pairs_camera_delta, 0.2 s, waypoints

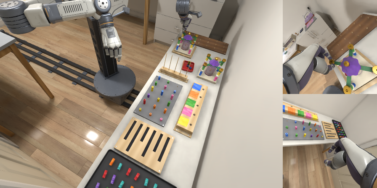R -119 -187 751, -3 58 81, 38 76 -53, 17, tips 15 24 125, 15 69 126, 6 43 74, -10 40 66, -22 39 60. L 302 -449 1066, -4 58 81, -59 65 -49, 7, tips 15 -31 124, 15 -62 125, 7 -45 62, -10 -42 56, -22 -42 51. Base. Camera 1517, 4 -58 -81

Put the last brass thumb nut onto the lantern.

R: grip=+1 thumb thumb_x=+0 thumb_y=+0 thumb_z=+0 index index_x=+0 index_y=+0 index_z=+0 middle middle_x=+0 middle_y=+0 middle_z=+0 ring ring_x=+0 ring_y=+0 ring_z=+0 little little_x=+0 little_y=+0 little_z=-1 | L: position x=+0 y=+2 z=+3 grip=-7 thumb thumb_x=+1 thumb_y=-16 thumb_z=-5 index index_x=+2 index_y=+15 index_z=-5 middle middle_x=+0 middle_y=+0 middle_z=+0 ring ring_x=+0 ring_y=+0 ring_z=+0 little little_x=+0 little_y=+0 little_z=+0 | base forward=+0 left=+0 turn_left=+0.0
